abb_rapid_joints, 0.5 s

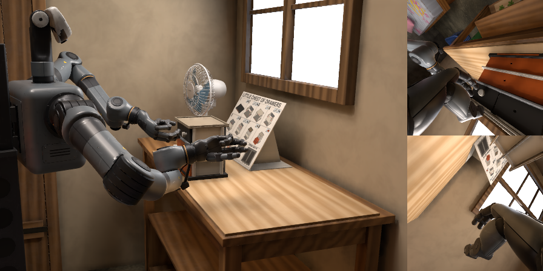R joints -1 73 -33 128 -52 -72 21, 518 -357 935, 52 -84 12, 83 53 15, 50, tips 17 14 124, 27 80 125, 6 80 125, -13 40 67. L joints 99 76 -117 138 -25 -33 5, 508 11 943, 98 -21 -1, 18 82 54, 37, tips 17 -22 123, 27 -80 125, 6 -71 125, -13 -40 66. Torso joints 512. Base. Camera -304 -1362 1262, 55 81 -21, 82 -57 1
T_ROB_R: MoveAbsJ [-0.9,73.4,-33.3,128.4,-51.5,-72.4,21.3], vmax, fine, tool0;
T_ROB_R: g_MoveTo 49.8;
T_ROB_R: Set_thumb [17.0,13.7,123.6];
T_ROB_R: Set_index [26.5,79.8,124.9];
T_ROB_R: Set_middle [5.6,80.0,124.6];
T_ROB_R: Set_ring [-13.1,40.2,67.0];
T_ROB_L: MoveAbsJ [98.8,75.8,-117.4,138.3,-24.8,-33.4,5.1], vmax, fine, tool0;
T_ROB_L: g_MoveTo 37.3;
T_ROB_L: Set_thumb [16.9,-22.1,123.2];
T_ROB_L: Set_index [26.6,-80.4,125.5];
T_ROB_L: Set_middle [5.6,-71.3,124.6];
T_ROB_L: Set_ring [-13.1,-40.5,66.2];
Set_torso [512.3];
Set_base [0.0,0.0,0.0];

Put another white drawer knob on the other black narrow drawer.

T_ROB_R: MoveAbsJ [-0.9,73.3,-33.4,128.2,-51.7,-72.4,21.4], vmax, fine, tool0;
T_ROB_R: g_MoveTo 50.0;
T_ROB_R: Set_thumb [17.1,13.6,123.6];
T_ROB_R: Set_index [26.6,79.5,124.9];
T_ROB_R: Set_middle [5.6,80.4,124.6];
T_ROB_R: Set_ring [-13.1,40.2,67.1];
T_ROB_L: MoveAbsJ [106.9,84.1,-112.9,140.1,-4.8,-36.9,10.0], vmax, fine, tool0;
T_ROB_L: g_MoveTo 32.5;
T_ROB_L: Set_thumb [17.0,-22.2,123.3];
T_ROB_L: Set_index [25.8,-71.5,124.4];
T_ROB_L: Set_middle [5.6,-71.6,124.4];
T_ROB_L: Set_ring [-13.2,-40.5,66.3];
Set_base [0.0,0.1,0.0];
